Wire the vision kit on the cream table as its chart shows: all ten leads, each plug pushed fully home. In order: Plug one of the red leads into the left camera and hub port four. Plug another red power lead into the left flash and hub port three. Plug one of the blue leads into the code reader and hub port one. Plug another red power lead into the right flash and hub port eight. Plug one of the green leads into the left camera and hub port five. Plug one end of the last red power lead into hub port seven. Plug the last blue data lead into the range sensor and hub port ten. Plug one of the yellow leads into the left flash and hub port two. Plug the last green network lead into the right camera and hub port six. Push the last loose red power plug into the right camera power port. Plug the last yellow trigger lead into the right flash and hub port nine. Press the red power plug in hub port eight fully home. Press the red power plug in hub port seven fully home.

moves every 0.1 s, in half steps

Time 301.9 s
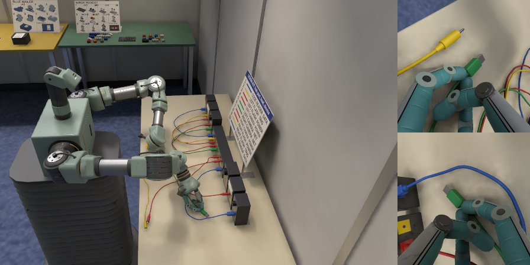C537 R510777480547573451449568553012t500528603i507501644m494501644e468691455 L453778585492573568492432573014t500472601i508500644m492500643e452696604

Rt500500498i510506501m490506501
Ri509505499m491505499
Rt500500499
Ri508504501m492504501
Rt500500501i507505503m497501502
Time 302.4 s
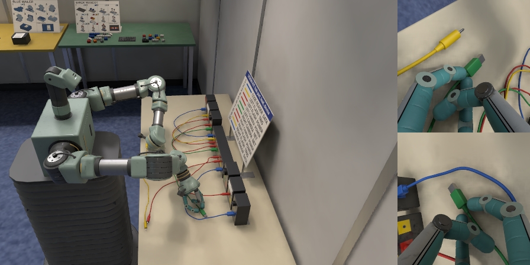C537 R510777480547573451449568553024t500528601i515505643m485505643e468691455 L453778585492573568492432573014t500472601i508500644m492500643e452696604

Rt500500501i506505505m500501503
Ri501503504m504499503
Ri497502503m506499502
Ri495502502m506499501
Ri494502502
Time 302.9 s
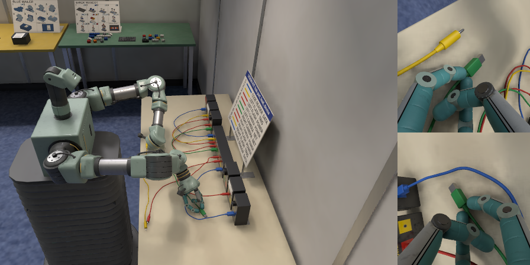C537 R510777480547573451449568553022t500528602i515505646m488504646e468691455 L452777585492573568492432573014t500472601i508500644m492500643e452696604

Ri495504501m501501499
hold
hold
Ri507504498m496501499
Ri509504499
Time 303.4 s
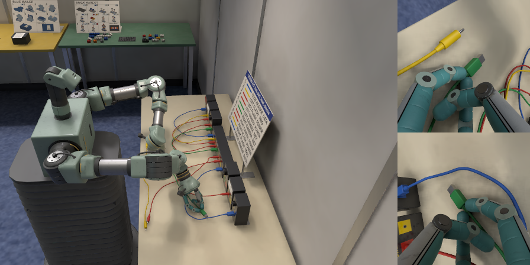C537 R510777480547573451449568553020t500528602i512505644m489505644e468691455 L453778585492573568492432573013t500472601i508500644m492500643e452696604

R498502501i509504499m496501500
R497502499t500500499i510505500m495501501
R497502499t500500498i508505502m494502502
R497502499i505505504m493503502
Ri497503504m494504503
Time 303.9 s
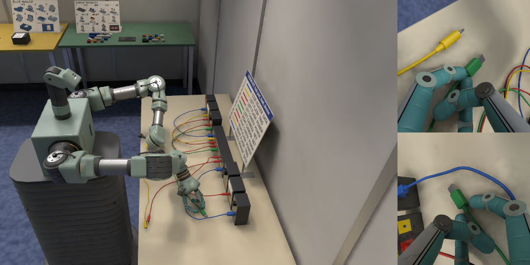C537 R510777480547573451449568553027t500528600i519506643m484504645e468691455 L452777585492573568492432573014t500472601i508500644m492500643e452696604

Rt500500501i489502502m497505503
Ri487503501m500506503
Rt500500502i489499501m511499501
Ri484494493m518498494
Ri483491489
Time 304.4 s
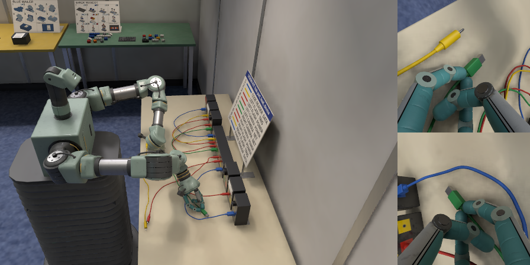C537 R510777480547573451449568553015t500528602i506503644m489502645e468691455 L453778585492573568492432573013t500472601i508500644m492500643e452696604

Rm511502495
Ri485496490m509504497
Rt500500499i486498492
Rt500500498i489499494
hold
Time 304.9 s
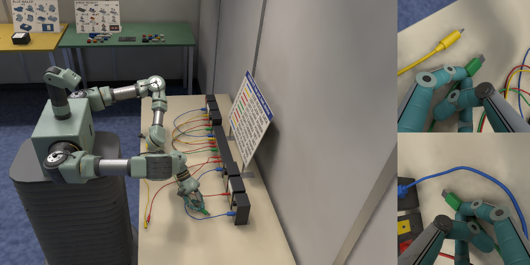C537 R510777480547573451449568553013t500528601i504500642m489502645e468691455 L453777585492573568492432573014t500472601i508500644m492500643e452696604

hold
hold
R498486501 L501482496
R499476503 L504466492
R497466505 L508454487
R497466505 L508454485
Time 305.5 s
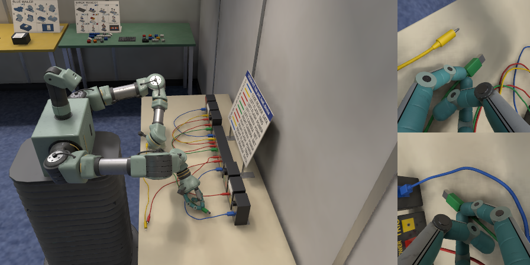C537 R510775480547573451449568553014t500528600i504502643m489504645e468689454 L453774584492573568492432573013t500472601i508500644m492500643e452693603

R496474506 L506466487
R497484503
hold
hold
hold
hold
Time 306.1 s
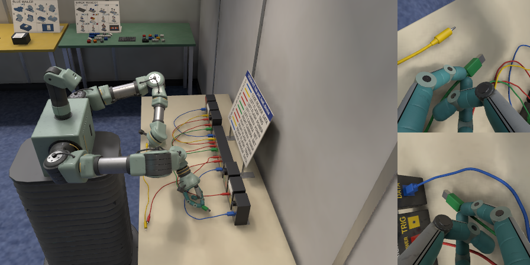C537 R510772481547573451449568553014t500528600i504502643m489504645e468687455 L454770583492573568492432573014t500472601i508500644m492500643e452690602

R496484506500496500500 L509484508500506500500
R494472513502492499500 L521468514500512500500
R493456523502486499500 L539448523498522501500
R491448530504482501500 L553438527498530501500
R493448538504478501500 L566438527498540501500
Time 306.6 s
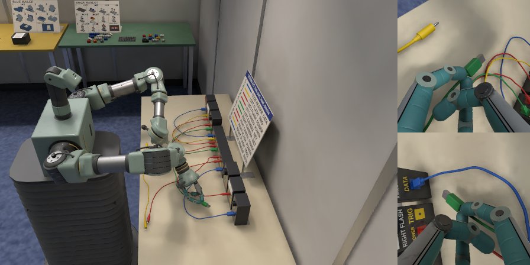C537 R510767484550574455446567551014t500528601i504502643m489504645e467684454 L460764585498574568499432574013t500472601i508500644m492500643e450683604

R495454542506476500500 L573446525498546501500
R498464545506474500500 L576456522498548501500
R500472544507474502500 L577466517499550503500
R501478544507472502500 L575472511499550503500
R501482544507470502500 L571478506499550503500
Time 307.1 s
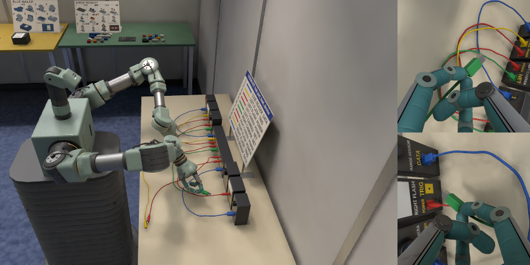C537 R509761493556576467437565543014t500528600i504502643m489504645e465679453 L475756589518575564523433571014t500472601i508500644m492500643e445674608

R503486543507470502500e498496494 L566484497498550501500
R503490541506470500500 L561490489496550501500
R504494539506472500500 L558496477496550501500
R503498535506474500500 L553502470496550501500
R505500534507474502500 L548506461498550501500
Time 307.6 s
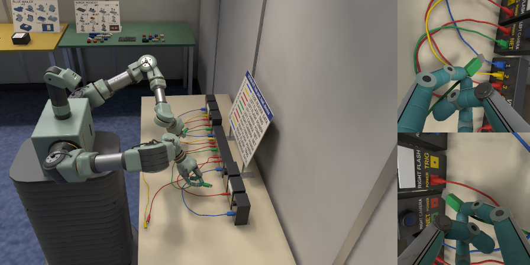C537 R511759501560577480430563534014t500528601i504502643m489504645e465679452 L487754588535576554545435562013t500472601i508500644m492500643e443673611

R504502532507474502500 L545510456498550501500
R504502532507474502500 L543510452498550501500
R503504530506474500500 L542512453496550501500
R505504530506474500500 L543514452496550501500
R505506530506474500500 L543514452496550501500
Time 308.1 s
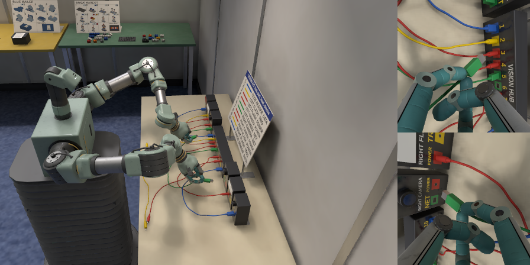C537 R512760508562579496424561523014t500528600i504502643m489504645e465681449 L498757578551578537565437542013t500472601i508500644m492500643e444676612

R508508531507472502500 L545516452496550501500
R512510530509472501500 L545520452496550501500
R519514527509470501500 L547528449497550503500
R527520525509472501500 L549534451497548503500e513544500
R536526520506476500500 L552536460498540501500e515542493
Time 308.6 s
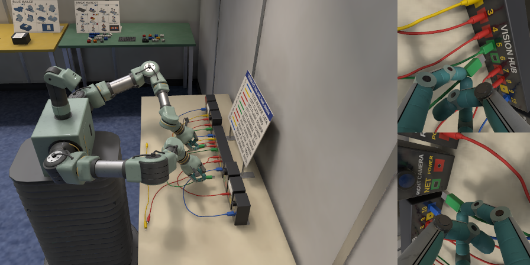C537 R515763514560579511420559511014t500528601i504502643m489504645e466687445 L508762567559579516577439519013t500472601i508500644m492500643e446682613

R543528516504484501500 L554536472498530501500
R545524511502490499500 L550530486
R540520508 L542522495
R527510506 L529512499
hold
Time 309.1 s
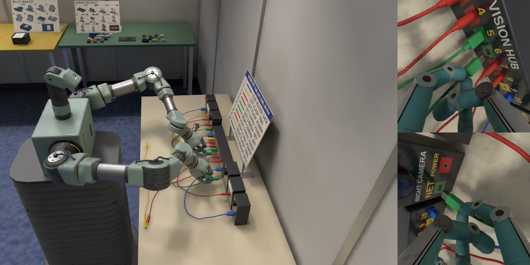C537 R524768517559579517419559505014t500528600i504502643m489504645e467693446 L518769564560580508579440509013t500472601i508500644m492500643e448689611

hold
L498498501499500498500
R497498499
hold
hold
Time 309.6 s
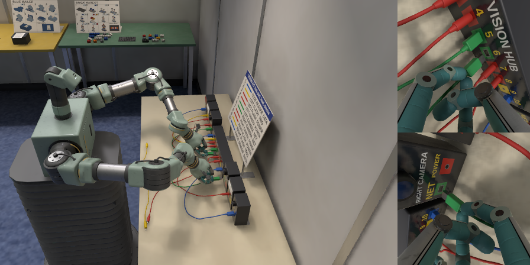C537 R524768517559579517419559505014t500528601i504502643m489504645e467693446 L519769564560579508579439510013t500472601i508500644m492500643e448689611

hold
R502500499 L500496500
R506500498e502504508 L504496501
R508502499e502504508 L507496502
R508500499e502504508 L509498501
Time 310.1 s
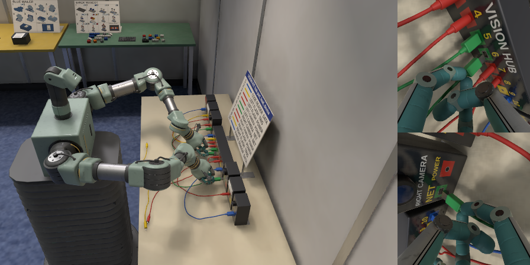C537 R525769517559579517419559505014t500528600i504502643m489504645e467693446 L519769564561579508579439510013t500472601i508500644m492500643e448689611

R509498501e503506510 L509498501
R509496501e503506510 L509498501
R507494502499504504500e502500514 L504496501501502497500
R505490503501506508500e504498518 L503496501
R505490503e503498516 L503496501501504497500
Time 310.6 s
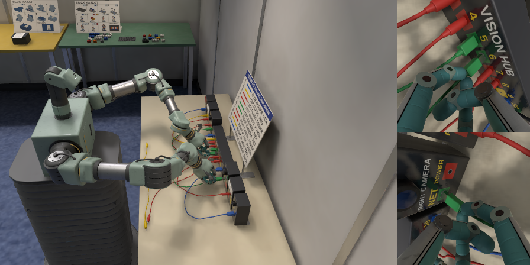C537 R527769517558580516418557506014t500528601i504502643m489504645e468693448 L521769564561579507578439509013t500472601i508500644m492500643e449690611

R507490502500504506500 L508494504
R511492501 L509494503
R513492500 L512494505
R511494501 L511494503
hold
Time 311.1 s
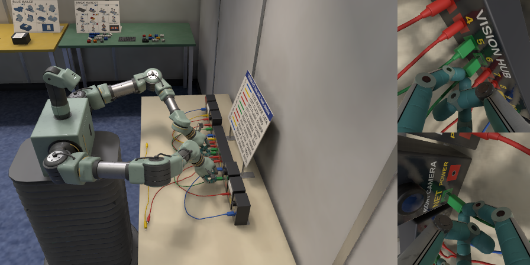C537 R528768517555582515417555508016t500528600i504504643m489507646e468692449 L523768564561579507578438508014t500472601i507498644m492498644e448690611

R506498500
hold
hold
hold
R509496501 L509494501
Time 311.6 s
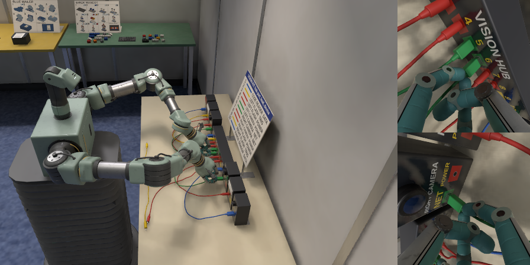C537 R529768517555582515417555508016t500528601i504504643m489507646e468692450 L523768564561579507578438508014t500472601i508498644m492498644e449690611

R515496501 L516494503
R521494501 L520492504
R526494502 L525494505
R530494503 L529494505
R530496503t500500501m510494495 L531494505t500500502
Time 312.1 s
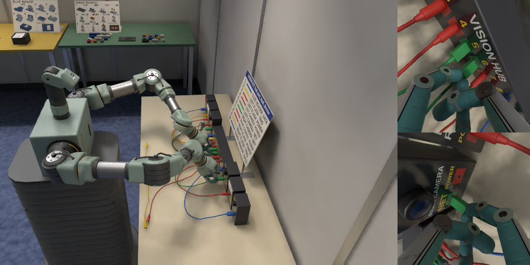C537 R531767517555582515416554508020t500528600i505508644m489512647e468693451 L524768565561579507579439508017t500472601i508494645m492493645e449691610

R528496503i488489491m509492495 Li486509491m514508491
R520496502t500500502i488489491 L520494504
Ri488489492m510493495 Li486509491m514508491
Lt500500498
hold
hold
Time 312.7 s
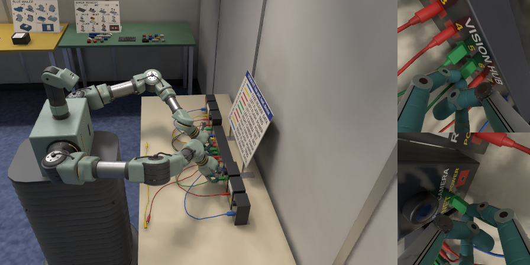C537 R532767518554583515416554508023t500528603i505511645m489514647e468693452 L526767565560579507579439508019t500472601i507491645m491490645e449691609

R507502502 L508502504
R498504501 L501504502
R492506501 L494506500
R487508500 L491508499
L493504498
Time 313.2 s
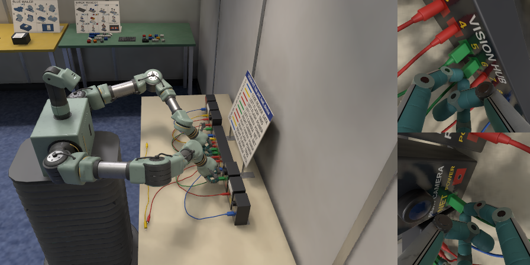C537 R531768518555582515417554508017t500528602i505505644m489508646e468693451 L525768565561579507579439508015t500472601i508496644m491495644e449691610

L496502499
hold
Ri488495493m510499496
hold
Rt500500499
Rt500500498i489496493 Li508495499m492495499
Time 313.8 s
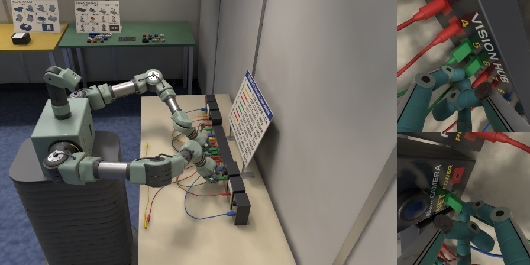C537 R531768518555582515417555508016t500528602i504503644m488507646e468693450 L525769565561579507578438508014t500472601i508497644m491497644e449691610

Lt500500501
Lm492495499
Lt500500501i508495501m493495501
Lt500500501i502498503m499498503
Li500499503m502500503
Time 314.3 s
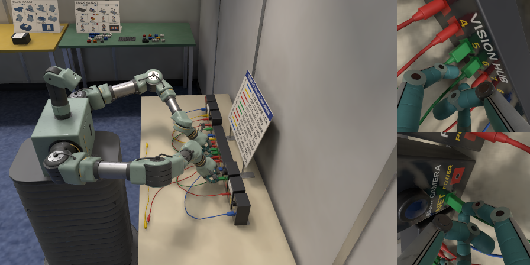C537 R531768518555582515417555508016t500528601i504503644m488507646e468693450 L525769564562579507578438508026t500471602i515493644m484491644e449691610

Li498500503
Lt500500499i499500502m503501502
hold
hold
hold
Ri510506501m497502500
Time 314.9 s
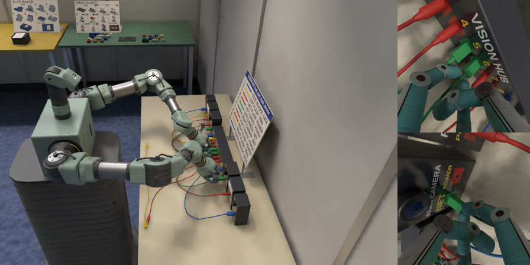C537 R531768518556582515417555508016t500528601i504503644m488507646e468693450 L525769565561579507578438508023t500471601i513493646m487492647e449691610

Ri509505500m496503500 Lt500500501
Rt500500501i509505500m494503500
Ri507504501m495503500
Rt500500502i502501502m500500501
Rm502498500
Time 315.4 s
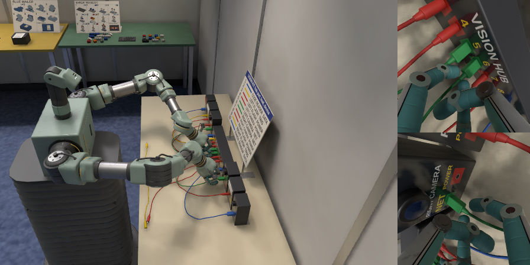C537 R531768518556582515417555508027t500528602i514509645m483510647e468693450 L525769565561579507578438508023t500471602i513493646m487492647e449691610

Ri499499502m503498500
hold
Rm502499500
hold
hold
R487478498 L487480498
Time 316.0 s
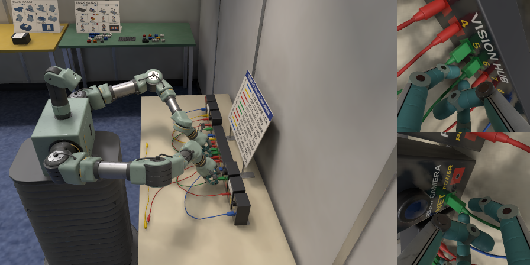C537 R531768518556582515417555508024t500528603i513508646m486508647e468693450 L525769565561579507578438508023t500471602i513493646m487492647e449691610

R475460495 L476460497500498500500
R455438489497506499500 L454438500501494497500
R438430482495514497500e484436490 L436430504501488497500e480438511
R426438471492528496500e485430505 L420438513501478497500
R422452460490540495500 L413452522501468497500
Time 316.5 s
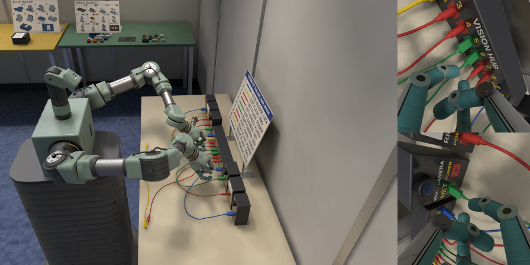C537 R521758514558581509419557513024t500528603i513508646m487508647e466684448 L515758565562578512577437513023t500472602i514493646m487492647e446682613

R423470456488548495500 L411468529501462496500
R426478452486550496500 L414478532503460495500
R428484452486550496500 L416482531503460495500
R430484451486550496500 L416484531503460495500
R428486452486552494500 L416484531503460495500
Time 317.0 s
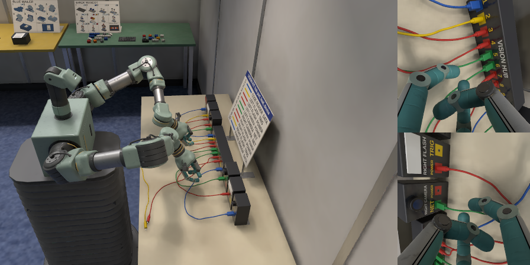C537 R507754505559579482428561534024t500528603i513508646m487508647e464674453 L498754572559575529568434532023t500471602i514493646m487492647e443674613

R428484454486552494500 L416484531503460497500
R426488454486552496500 L417484529501460497500
R429488456489552497500 L416484527501458497500e498476482
R429492456491552499500 L418486526499458498500e499480484
R430496458494552500500 L418488524499458498500
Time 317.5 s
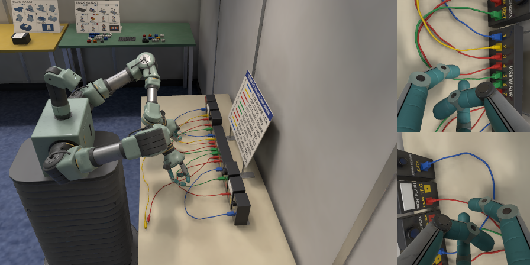C537 R493752495550575457445566552023t500528603i513508646m487508647e463669461 L482751579551574544556433549023t500471602i514493646m487492647e442669610

R431500457496552501500 L420490526498458501500
R433506461501552502500 L421492523496458501500
R435510460503552503500 L424494525495460504500
R435512462505552503500 L425494522493460504500
R437514461508552504500 L427496521493460504500
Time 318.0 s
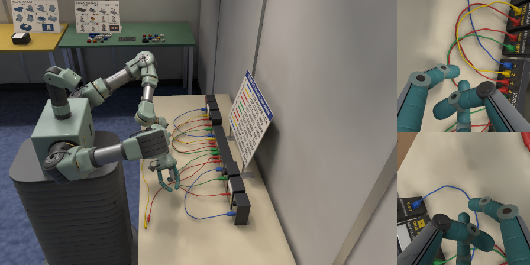C537 R480753487531576443466565568024t500528603i513508646m487508647e463671461 L466750584536576554541435565023t500471602i514493646m487492647e441668611

R436514464508552504500 L426494520493460504500
R436514466509552503500 L428496517493460504500
R437514468508552504500 L427496515493460504500
R436516470508552504500 L427498513493460504500
R434520471508552504500 L426502511493460504500
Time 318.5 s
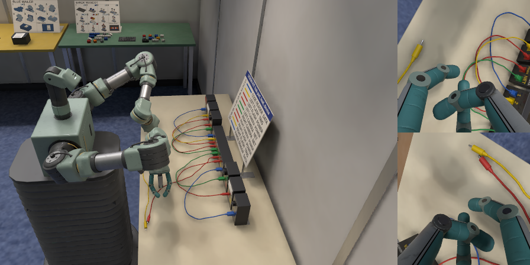C537 R468756481511580441488560579023t500528603i513508646m487508647e465677454 L453750587521579557525439575023t500471602i514493646m487492647e440670615

R436530477507544502500 L429514508493466504500
R439538480505536503500 L435526502495472504500
R452544488503522501500 L449536500
R464540493 L463538497
R480528496 L479528499
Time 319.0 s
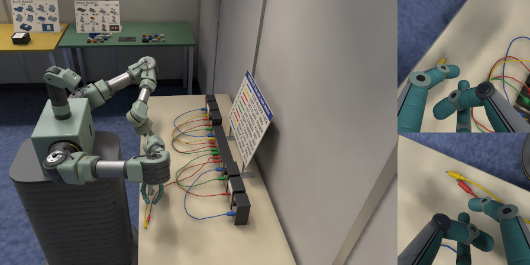C537 R457765477496582442506558582024t500528603i513508646m487508647e467688448 L441756588509582557512442581023t500471602i514493646m487492647e442678617

L489514499500498500500
R494504500
L496498499
hold
hold
hold
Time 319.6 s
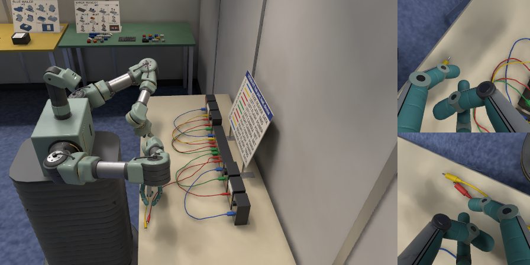C537 R456766477496582443506558582024t500528603i513508646m487508647e467690448 L440757588509582557512442581023t500471602i514493646m487492647e443680617

hold
R499500498
hold
hold
hold
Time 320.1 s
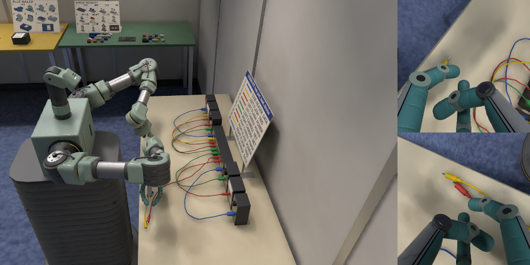C537 R456766477496582443506558582024t500528603i513508646m487508647e467690448 L440757588509582557512442581023t500471602i514493646m487492647e443680617

hold
R499510490488502502500
R500524481477502501500
R500538473473502502500
R499544471479502500500
R498538475
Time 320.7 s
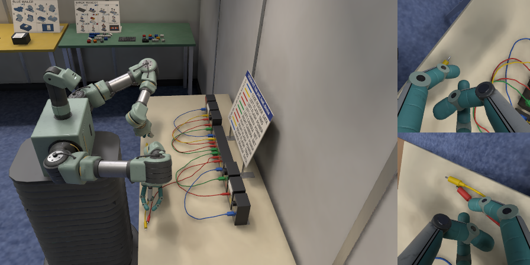C537 R456770474495575434506566575024t500528603i513508646m487508647e468693452 L440757588509582557512442581023t500471602i514493646m487492647e443680617

R500528479
R504516486500496500500
R507508489500492500500
R515502493500486500500
R522500495500484500500
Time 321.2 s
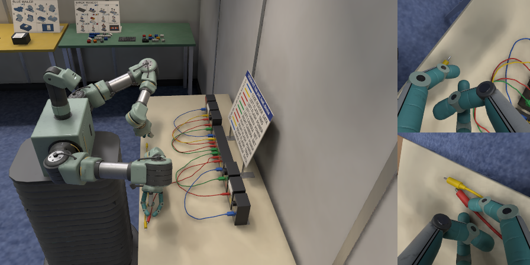C537 R457775471496573432505568573024t500528603i513508646m487508647e469695452 L440757588509582557512442581023t500471602i514493646m487492647e443680617

R527500498500482500500
R527500498500482500500
R522500497500484500500i500500501
R518500498502488499500
Ri500500501
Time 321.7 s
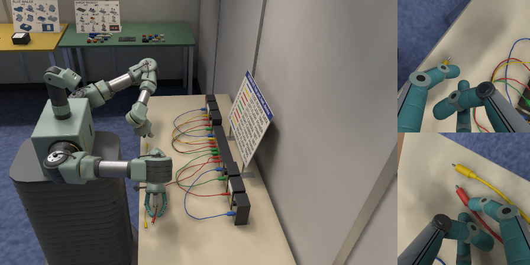C537 R463775470504573432496568573024t500528603i514508647m487508647e468693453 L440757588509582557512442581023t500471602i514493646m487492647e443680617

hold
hold
Ri500500499
hold
hold
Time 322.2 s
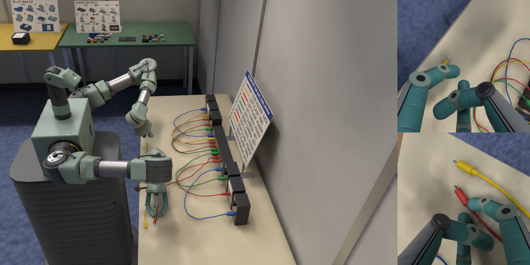C537 R463776470505574433495568574024t500528603i513508647m487508647e468693452 L440757588509582557512442581023t500472602i514493646m487492647e443680617

hold
hold
hold
hold
R497498499500512500500
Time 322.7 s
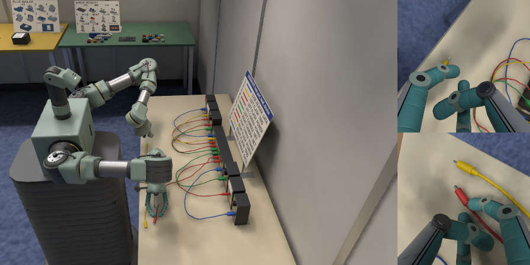C537 R463776470505574433495568574024t500528603i514508646m487508647e468693452 L440757588509582557512442581023t500471602i514493646m487492647e443680617

R496500495500524500500
R496502493500532500500
R495504491500530500500
R495504491
R496506493i500500501
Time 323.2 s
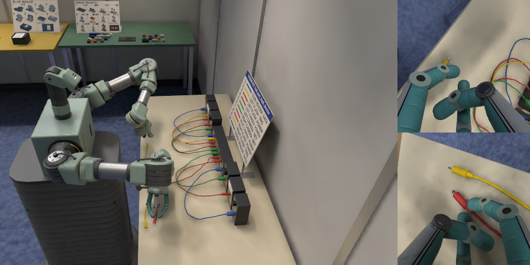C537 R463776469494574433506568573023t500528603i513507646m487507646e468695450 L440757588509582557512442581023t500471602i514493646m487492647e443680617

Ri500501502m499502501
R497504497i501503503m498504502
Ri502505503m497506503
R499502496500500500500i504508503m496508503
Ri506510503m496510503
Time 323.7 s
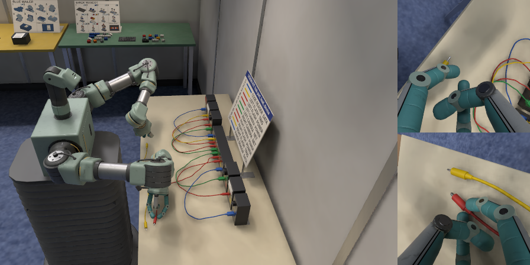C537 R462776469493574433508568573021t500528603i511505647m487506646e468695449 L440757588509582557512442581023t500471602i514493646m487492647e443680617

R499504496
Ri483491489m517491490
Ri482490489
Rm515491491
Ri489498494m510498495
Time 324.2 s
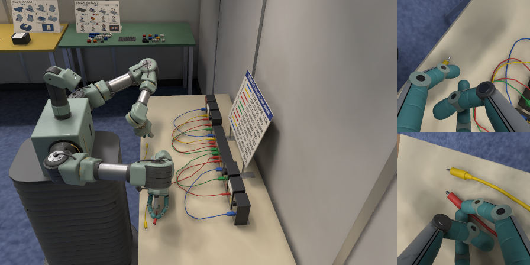C537 R463777469492574433508568573013t500528603i507500643m492500643e468696449 L440757588509582557512442581023t500471602i514493646m487492647e443680617

Rm511501496
Rt500500499
hold
hold
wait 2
R501480502500498500500
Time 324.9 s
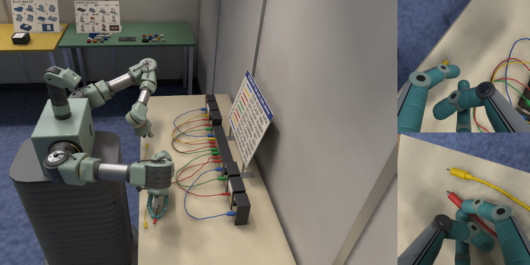C537 R463777469492574433508568573013t500528602i507501643m493501644e468696449 L440757588509582557512442581023t500471602i514493646m487492647e443680617

R506460506500494500500
R521440512500482500500
R535432516503468501500
R547436516503456503500
R556442516503450503500
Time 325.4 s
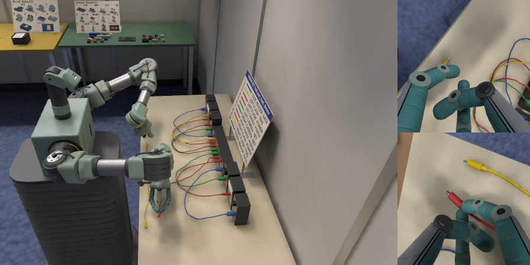C537 R467768471501574433497567574013t500528602i507501643m493501644e467686451 L440757588509582557512442581023t500472602i514493646m487492647e443680617

R560452516503448503500
R561460520503448503500
R560466523503448503500
R559472525503448503500
R557478528503448503500
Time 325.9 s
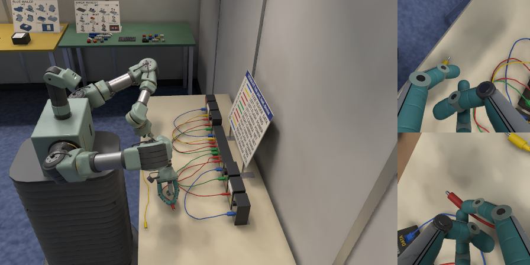C537 R480760475522576439470565570013t500528602i507501643m493501644e464676452 L440757588509582557512442581023t500471602i514493646m487492647e443680617

R554482531505448503500
R554486531506446504500
R553488533506446504500
R553492533504446505500e494490489
R552494538503448503500e496494495
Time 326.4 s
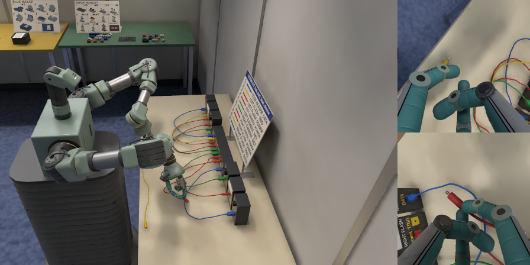C537 R492758482539579453445561556013t500528602i507501644m493501644e463673451 L440757588509582557512442581023t500471602i514493646m487492647e443680617

R551496540505448503500
R548498543505448503500
R546500546505448503500
R544504547505448503500
R543508549505446503500
